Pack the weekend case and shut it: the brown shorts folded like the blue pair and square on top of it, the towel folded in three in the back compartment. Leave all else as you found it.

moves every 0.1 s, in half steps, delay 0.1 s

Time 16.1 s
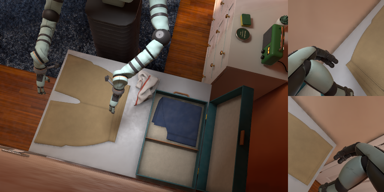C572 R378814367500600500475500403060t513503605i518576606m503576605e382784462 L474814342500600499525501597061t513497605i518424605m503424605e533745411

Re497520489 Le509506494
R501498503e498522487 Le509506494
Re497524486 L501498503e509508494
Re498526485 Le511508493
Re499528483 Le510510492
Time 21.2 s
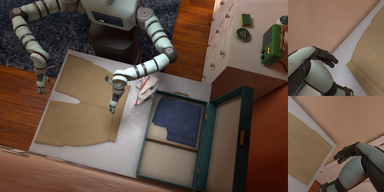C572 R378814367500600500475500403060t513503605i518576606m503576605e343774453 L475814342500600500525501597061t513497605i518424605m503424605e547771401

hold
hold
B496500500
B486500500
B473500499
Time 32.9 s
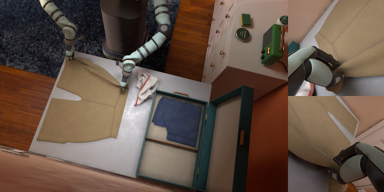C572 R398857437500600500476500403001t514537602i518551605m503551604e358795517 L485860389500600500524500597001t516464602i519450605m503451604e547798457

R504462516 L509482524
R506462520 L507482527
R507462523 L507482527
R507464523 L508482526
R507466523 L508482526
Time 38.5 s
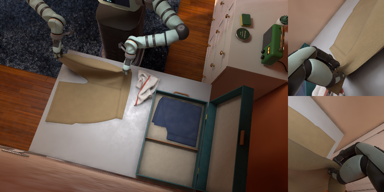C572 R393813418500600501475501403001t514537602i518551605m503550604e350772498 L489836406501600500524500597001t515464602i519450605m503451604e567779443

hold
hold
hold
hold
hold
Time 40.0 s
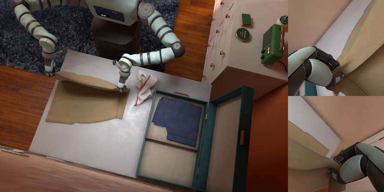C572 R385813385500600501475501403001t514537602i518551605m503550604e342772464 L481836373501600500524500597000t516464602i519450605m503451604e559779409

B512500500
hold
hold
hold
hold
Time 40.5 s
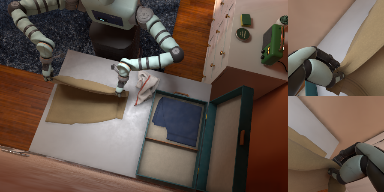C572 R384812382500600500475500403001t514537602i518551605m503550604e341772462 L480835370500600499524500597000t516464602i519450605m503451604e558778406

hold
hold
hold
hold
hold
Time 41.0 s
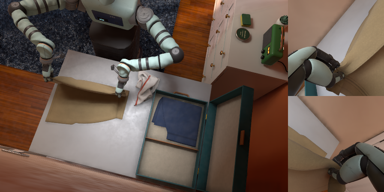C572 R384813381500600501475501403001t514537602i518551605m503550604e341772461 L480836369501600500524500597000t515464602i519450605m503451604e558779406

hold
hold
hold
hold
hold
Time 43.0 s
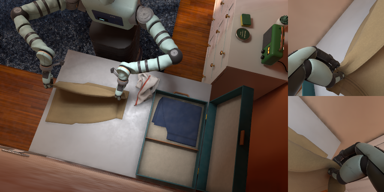C572 R382820373500600501475501403001t514537602i518551605m503550604e343777456 L479840365501600500524500597000t515464602i519450605m503451604e557781405

R494530471 L497516489499502502500
R494530471 L498516487
R494528471 L500516488
R494530471 L500516488
R494532471 L497518489
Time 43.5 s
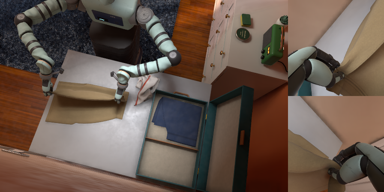C572 R380828364500600501475501403001t514537602i518551605m503550604e346782451 L479844361500600500524500597000t516464602i519450605m503451604e556784404

R494530471497500501500 L497518489
R496532476 L499518490
R496536479 L501518491
R498536480 L499520495
R497538482 L499520495
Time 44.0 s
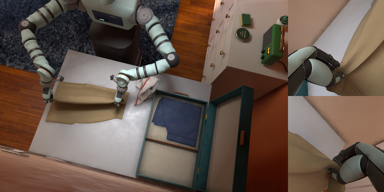C572 R379838356500600501475501403001t514537602i518551605m503550604e351788446 L478849358500600500524500597000t516464602i519450605m503451604e554787403

R498540485 L501520494
R498540485 L501520494
R498542485 L500520493
R498540485 L499520495
R497538486 L501520494
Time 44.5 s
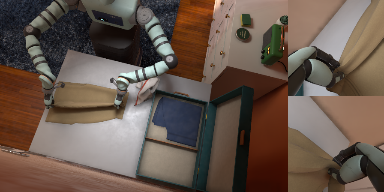C572 R378849351500600501475501403001t514537602i518551605m503550604e355795442 L478855355500600500525500597000t516464602i519450605m503451604e552791402

R498538487 L501520494
R498536487 L500518496
R497532489 L500516496
R499526490 L499514497
R500520493 L501510498
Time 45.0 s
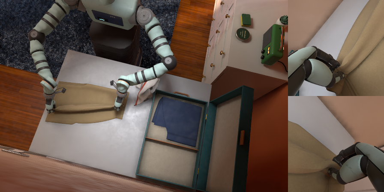C572 R378859346500600500475500403001t515537602i518551605m503551604e360802439 L478860353500600500525500597000t516464602i519450605m503451604e551794402

R498512499 L502506501
hold
R501500503
hold
L500502500
R500500500497500501500t501515493i498486495m501494498 Lt500484492i498516493m501505497
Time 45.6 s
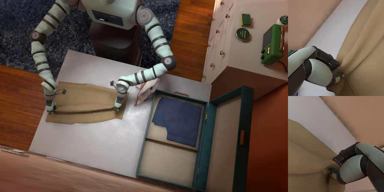C572 R378861346500600500475500403001t515537602i518551605m503551604e361803438 L478860353500600500524500597000t516464602i519450605m503451604e551795402

R498500499496500500500t499500500i499495499m501499500 L500500500497500501500t498498499i499506498m500501500
R498500499495500501500t498486503i500505501m500506501 L499500497495500501500t497513502i499495500m500492501
R499500497492500502500t499489502i501503500m500502500 L499500495492500502500t497510502i500498500m500497501
R499500497492500502500t499483502i500509500m500508500 L499500495491500504500t497516502i500492500m500491501
R499500497492500502500t500494501i500502500m500501500e501494498 L499500495491502504500t499507501i500497500m500498500
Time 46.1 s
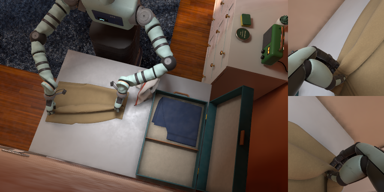C572 R377860344499600496475496403012t513528604i518553605m504554605e361803439 L478860352499600496524504597012t514471604i518447605m503447605e551796402

R499500495489500503500t500493500i500506500m500506500 L499500495490502501500t500508500i500493500m500493500
R499500495489500503500t500499500i500502500m500502500 L497500493490500501500t500501500i500499500m500499500
R499500495490500501500t500493500i500507500m500507500 L497500493489500503500t500505500i500494500m500494500
R498500496490500501500t500498500i500502500m500502500 L499500495489500503500t500501500i500498500m500498500
R498500496492500502500t500494500i500506500m500506500 L499502495492500502500t500507500i500493500m500493500
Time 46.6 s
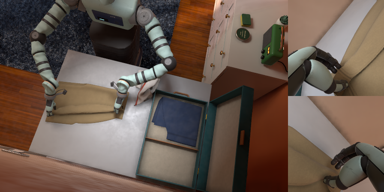C572 R377860342497599487476486404028t513519605i518559605m504560605e360804439 L477860349497599487525513596027t512481605i518441605m503441605e551798402

R498500496492500502500t500498500i500502500m500502500 L499502495492500502500t500502500i500499500m500499500
R499500497492500502500t500493500i500507500m500507500 L498502496493500503500t500507500i500494500m500494500
R501500498t500489500i500511500m500511500 L498502499496500502500t500510500i500490500m500490500
Rt500489500i500511500m500511500 L500500500497500501500t500512500i500488500m500488500
Rt500492500
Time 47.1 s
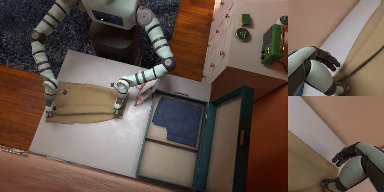C572 R376860340495598480476480405044t513511605i518568605m503568605e360805440 L476860347495598481525520595043t512488605i518433605m503433605e552800403

hold
hold
hold
hold
R498500499497500501500 L498502496e493490496
R499500495495500501500 L496502491497500501500e490492494
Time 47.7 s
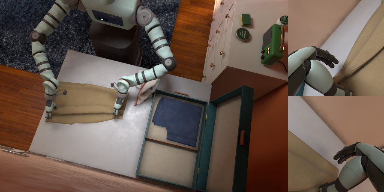C572 R376860340495598480476480405060t512503605i518575605m503575605e360805440 L476860347495598480525521595060t512497605i518425605m503425605e552800403

R498500492489500503500 L496500488495500501500
R499500490486500503500 L492500486492500502500
R498498487486502503500 L492500483492500502500
R497498486486502503500 L491500480492500502500
R498498485485500505500 L489500479490498501500
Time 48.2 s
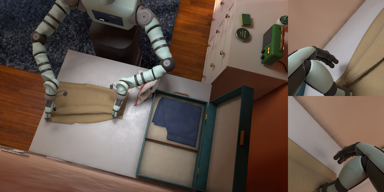C572 R376859337493595471476470408060t512503605i518575605m503575605e361807440 L475860343493597475524525594060t512497605i518425605m503425605e550801402

R498498485485500505500 L489500479490498501500
R498498485486500503500 L488498481492500502500
R498498485486500503500 L488498481492500502500
R496498484489500503500 L486498480492500502500
R499498483490500501500 L485498482492500502500
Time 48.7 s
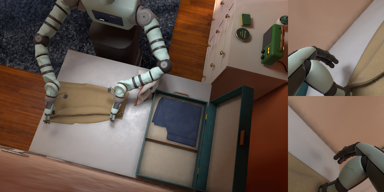C572 R375858331489591459477458412060t512503605i518575605m503575605e363811439 L471859337492594468523533592060t512497605i518425605m503425605e546803401

R500498484489500503500 L485498482492500502500
R499498486491500504500 L486498484492500502500
R498498487492500502500 L488498486493500503500
R498498487492500502500 L488498486493500503500e483496494
R501500491492500502500 L491498488495500501500
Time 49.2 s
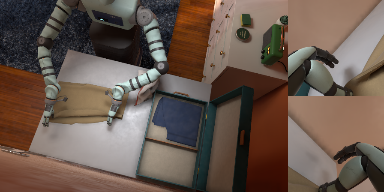C572 R374857325488586451479449416060t512503605i518575605m503575605e369814437 L467858330490592461522540589060t512497605i518425605m503425605e541806400

R499498495 L494500491
R499500497 L495500497497500501500
hold
hold
hold
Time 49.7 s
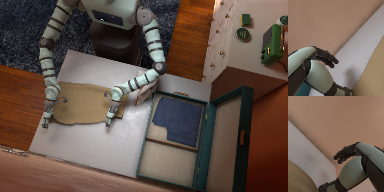C572 R374857324487585449479447418060t512503605i518575605m503575605e370814436 L466858328490591459522542588060t512497605i518425605m503425605e539806399

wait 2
R499490502 L502490501501500498500
R500480500 L502478501503500499500
R501472498503500499500 L500470500504500500500
R501466498505500499500e498462487 L500464500505500499500
R501464503507500500500e492458490 L503462507507502497500
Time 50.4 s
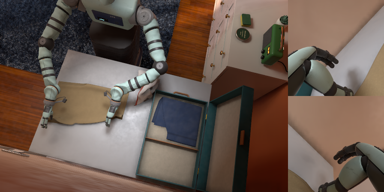C572 R374853323487585449479448417060t512503605i518575605m503575605e369812436 L466854328490591461522541589060t512497605i518425605m503425605e540803399

R501462510508500498500e487460494 L503460514509502496500
R503464518515500495500 L505460519514500497500
R502466527522500495500 L507462527516500496500
R504468533525500494500 L508466533516500496500
R506470536525500494500 L509466536518500494500
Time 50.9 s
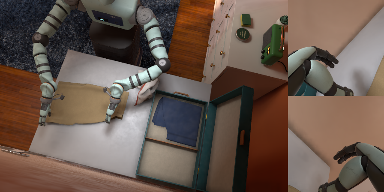C572 R374843326490591460477459412060t512503605i518575605m503576605e365801436 L467843332493595471524530592060t512497605i518425605m503425605e543794398

R506472536525500494500 L510468537519500495500
R506472536525500494500 L509468538519500495500e505456503
R506472536525500494500 L509468536518500494500e501454503
R504472535525500494500 L509468536518500494500e502462504
R505474531523500493500 L508472533516500496500
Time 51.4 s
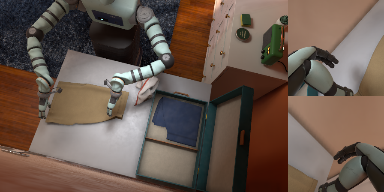C572 R375835336495598482475481405060t512503605i518575605m503576605e360792438 L470834343497599487525513596060t512497605i518425605m503425605e546783400

R504478528520500494500 L507476527516500496500
R504480524516500496500 L507480523514500497500
R503486518511500497500 L505484519508500498500
R502492513505500499500 L502492513
hold
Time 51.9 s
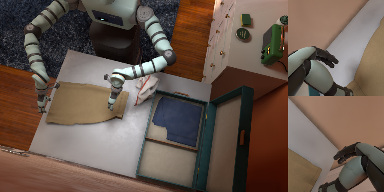C572 R377829343500600499475499403060t512503605i518575605m503576605e359787438 L471827350500600500525500597060t512497605i518425605m503425605e547777401

L501500503
hold
hold
B498494501
B495483503
B492472506
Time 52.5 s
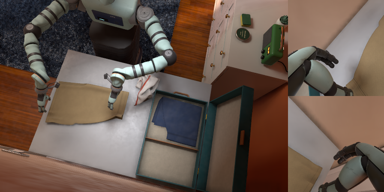C572 R377829344499600500475500403060t512503605i518575605m503576605e358786439 L471827351500600500525500597060t512497605i518425605m503425605e547777402

B489462508
B486452509
B484446510
B483442511
B483440511
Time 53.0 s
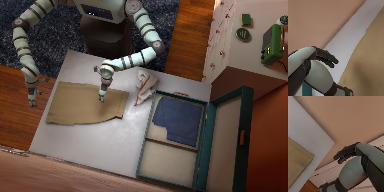C572 R358829355500600499478499402060t512503605i518575605m503576605e335786450 L453827365500600500522500598060t512497605i518425605m503425605e524777420

B483440511
B483443511
B485448510
B487456508
B490465507
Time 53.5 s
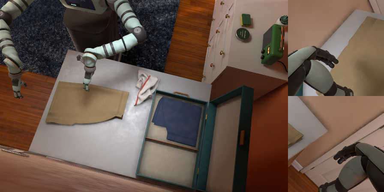C572 R338829365500600499482499402060t512503605i518575605m503576605e314786458 L432826379500600500518500598060t512497605i518425605m503425605e505777435

B493476505
L508504498 B496488502
B499496503
B502494509
B503488518
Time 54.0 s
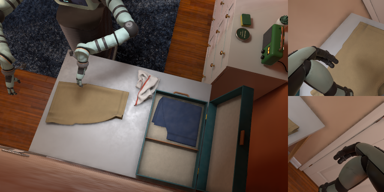C572 R331829369500600499484499401060t512503605i518575605m503576605e305786461 L424827384500600500516500599060t512497605i518425605m503425605e496777442

B504481528
B505475536
B507470544
B509465552
B510460559
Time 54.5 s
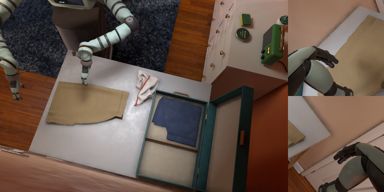C572 R341829359500600499498499400060t512503605i518575605m503576605e303786444 L432826387500600500503500600060t512497605i518425605m503425605e494777455

B511456565
R496502502 B512453569
B512450573
B513447576
B514446579
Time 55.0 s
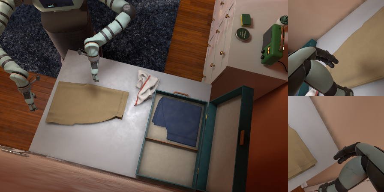C572 R363829345500600499521499402060t512503605i518575605m503576605e305786422 L444827394500600500479500598060t512497605i518425605m503425605e489777473

B514446580
B514446579
B514447577
B514448575
B513451572
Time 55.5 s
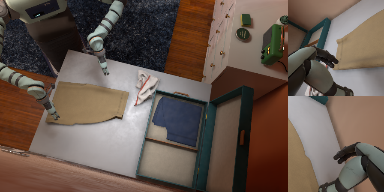C572 R392832333501600501550500413060t512503605i518575605m503576605e315786391 L456828404500600501451499587060t512497605i518425605m503425605e476777497

B512454568
B510458562
R497496512 B509463555
R495506501502500501500 B508467548
R498508499 B507471541
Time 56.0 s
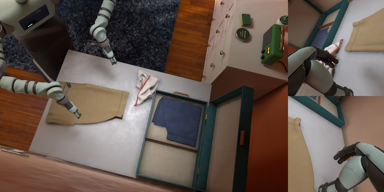C572 R420828336501600499570499428060t512503605i518575605m503576605e329784369 L464826420500600499431500572060t512497605i518425605m503425605e461776516

B505477533
B503483524
B501490514
hold
hold
